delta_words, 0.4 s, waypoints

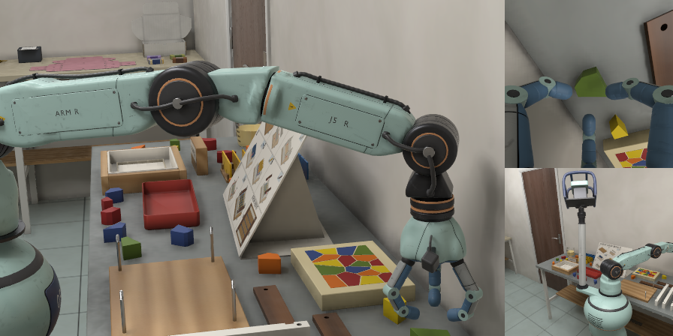R 244 522 1097, 4 100 -1, -72 4 69, 45, tips 0 -31 133, 26 15 133, -26 15 132. Base. Camera 586, -1 26 97, 100 3 0

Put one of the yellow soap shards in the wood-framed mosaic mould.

R right 1 down 16 away 1 cw 1 open 1t500500500i500500500m500500500 B500500500
